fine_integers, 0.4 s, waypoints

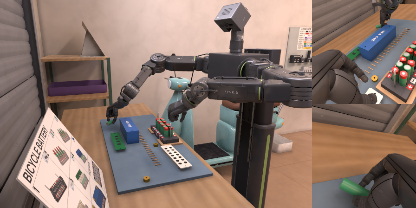R 673 -186 55, 19 17 -97, 69 -72 1, 5, tips 12 25 104, 14 50 105, 6 36 55, -8 34 49, -18 33 44. L 441 170 154, -20 -39 -90, -89 46 0, 13, tips 13 -21 104, 13 -57 106, 5 -36 62, -8 -34 55, -18 -33 50. Base. Camera 791 997 461, -29 -92 -26, -95 30 -1
67310,-18552,5519,-28088,-11324,-3718,539,1215,2534,10406,1377,5021,10528,573,3644,5450,-820,3374,4904,-1791,3323,4403,44100,16982,15382,14233,-23289,3285,1262,1251,-2149,10446,1296,-5733,10576,506,-3609,6218,-834,-3408,5529,-1800,-3293,4981,0,0,0

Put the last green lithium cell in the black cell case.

65386,-24697,5325,-23673,-17951,-3099,0,1517,4333,9806,1614,3363,9845,571,3745,5285,-821,3473,4777,-1782,3426,4369,44110,16969,15376,14241,-23298,3278,1301,1315,-2136,10449,1286,-5709,10571,474,-3641,6181,-835,-3410,5544,-1780,-3295,4984,2,6,2
